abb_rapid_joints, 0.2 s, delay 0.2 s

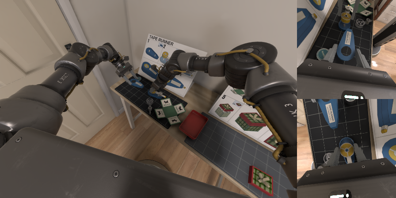R joints 95 -8 -119 66 -39 12 -77, 604 116 53, 14 39 -91, 94 -35 0, 44. L joints 86 22 -136 33 -27 85 -149, 638 274 59, -27 -72 -64, -94 34 0, 56. Torso joints 719. Camera 122 20 584, 58 16 -80, 26 -96 0
T_ROB_R: MoveAbsJ [94.9,-7.7,-119.3,66.0,-38.8,12.2,-77.1], vmax, fine, tool0;
T_ROB_R: g_MoveTo 44.1;
T_ROB_L: MoveAbsJ [86.0,22.4,-136.2,32.7,-26.7,85.4,-148.6], vmax, fine, tool0;
T_ROB_L: g_MoveTo 56.1;
Set_torso [718.8];

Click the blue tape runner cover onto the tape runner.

T_ROB_R: MoveAbsJ [92.3,-10.9,-120.6,60.2,-37.9,13.3,-78.4], vmax, fine, tool0;
T_ROB_R: g_MoveTo 38.1;
T_ROB_L: MoveAbsJ [86.0,22.3,-136.2,32.7,-26.6,85.4,-148.6], vmax, fine, tool0;
T_ROB_L: g_MoveTo 46.7;
